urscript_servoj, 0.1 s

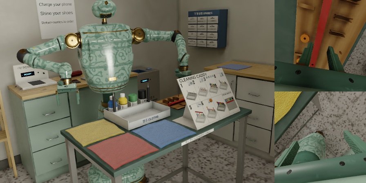R joints 13 80 -45 140 71 -87 103, 273 -333 114, 16 -4 -99, -29 -96 0, 110. L joints 25 88 -49 111 98 -76 -27, 320 471 115, 0 1 -100, -96 -28 0, 35. Torso joints 415. Base. Camera 1879 -486 610, -90 35 -27, 37 93 -5
servoj([0.2193, 1.4033, -0.7799, 2.4380, 1.2464, -1.5186, 1.8041]) # right
rq_move(0) # right
servoj([0.4421, 1.5377, -0.8639, 1.9409, 1.7149, -1.3350, -0.4717]) # left
rq_move(174) # left
set_torso([0.415])
set_base([0.000, 0.000, 0.0000])

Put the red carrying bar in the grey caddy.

servoj([0.2200, 1.4020, -0.7799, 2.4378, 1.2474, -1.5205, 1.8046]) # right
servoj([0.4327, 1.5201, -0.8704, 1.9215, 1.6957, -1.3206, -0.4809]) # left
rq_move(181) # left
set_base([0.000, 0.000, 0.0004])
